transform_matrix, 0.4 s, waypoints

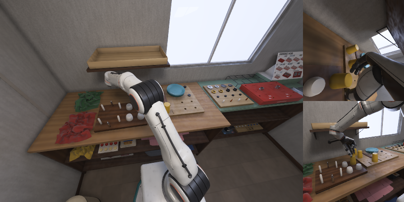R 680 168 989, -24 -33 -91, 77 -63 3, 61, tips 21 20 177, 34 100 178, 8 104 178, -14 57 94, -30 55 85. Base. Head -8 45. Camera 23 146 1590, 70 -10 -70, -14 -99 0
matrix: 0.587 0.774 -0.238 0.680 0.702 -0.633 -0.327 0.168 -0.403 0.025 -0.915 0.989; gripper: 0.061; thumb: 0.021 0.020 0.177; index: 0.034 0.100 0.178; middle: 0.008 0.104 0.178; ring: -0.014 0.057 0.094; little: -0.030 0.055 0.085
base: 0.000 0.000 0.000
head: -0.141 0.780

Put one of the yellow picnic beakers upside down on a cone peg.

gripper: 0.032; thumb: 0.021 0.038 0.177; index: 0.034 0.088 0.178; middle: 0.008 0.090 0.178; ring: -0.014 0.057 0.092; little: -0.030 0.055 0.084
